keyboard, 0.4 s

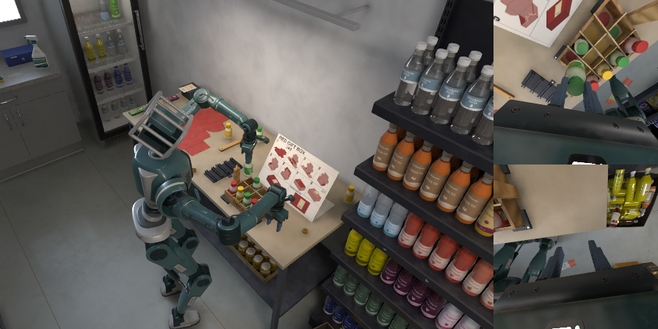R 158 1308 1105, 0 100 0, 70 0 -71, 48. L 45 1243 1489, 0 100 0, -34 0 -94, 29. Base. Camera 2331, 2 65 76, 100 -3 0

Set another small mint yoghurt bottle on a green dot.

L> a28 f42 s14 x3
